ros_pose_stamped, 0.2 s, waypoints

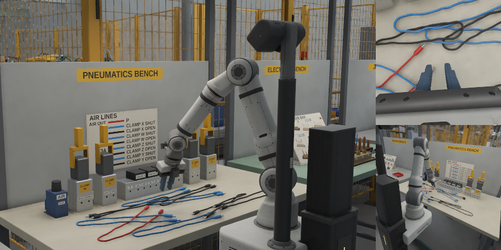R 510 148 103, 39 -6 -92, -13 -99 1, 24. Base. Camera -955 1321 633, 74 -65 -15, -66 -75 0
pose: {position: {x: 0.5100, y: 0.1476, z: 0.1025}, orientation: {x: 0.978, y: -0.063, z: 0.200, w: 0.017}}
gripper: {position: 0.0244}
base: {forward: 0.0000, left: 0.0000, turn_left: 0.000}

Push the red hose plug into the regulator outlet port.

pose: {position: {x: 0.5216, y: 0.1610, z: 0.0972}, orientation: {x: 0.966, y: -0.148, z: 0.207, w: 0.036}}
base: {forward: -0.0001, left: 0.0000, turn_left: 0.000}
